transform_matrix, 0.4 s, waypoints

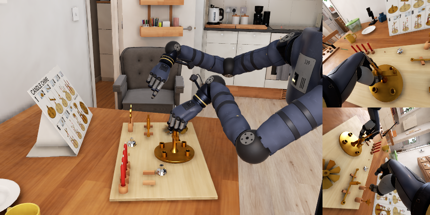R 626 -237 186, 43 3 -90, 9 99 8, 19, tips 15 23 124, 16 70 125, 7 43 75, -10 40 66, -21 39 59. L 540 -36 113, 21 -21 -96, -85 -52 -8, 10, tips 14 -28 125, 15 -64 126, 6 -43 74, -10 -40 66, -21 -40 59. Base. Camera 582 1019 592, 1 -94 -35, -100 -1 1
right matrix: -0.899 0.088 0.429 0.626 0.112 0.993 0.031 -0.237 -0.424 0.077 -0.903 0.186; gripper: 0.019; thumb: 0.015 0.023 0.124; index: 0.016 0.070 0.125; middle: 0.007 0.043 0.075; ring: -0.010 0.040 0.066; little: -0.021 0.039 0.059
left matrix: 0.484 -0.849 0.212 0.540 -0.827 -0.523 -0.205 -0.036 0.285 -0.076 -0.955 0.113; gripper: 0.010; thumb: 0.014 -0.028 0.125; index: 0.015 -0.064 0.126; middle: 0.006 -0.043 0.074; ring: -0.010 -0.040 0.066; little: -0.021 -0.040 0.059
base: 0.000 0.000 0.000

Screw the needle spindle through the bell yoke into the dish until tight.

right matrix: -0.899 0.088 0.429 0.626 0.112 0.993 0.032 -0.236 -0.423 0.077 -0.903 0.186; index: 0.015 0.071 0.125; middle: 0.006 0.043 0.075; ring: -0.010 0.040 0.065
left matrix: 0.375 -0.910 0.175 0.540 -0.886 -0.407 -0.221 -0.035 0.272 -0.072 -0.960 0.111; gripper: 0.000; thumb: 0.017 -0.042 0.121; index: 0.017 -0.050 0.122; middle: 0.006 -0.043 0.070; ring: -0.010 -0.040 0.062; little: -0.021 -0.040 0.056
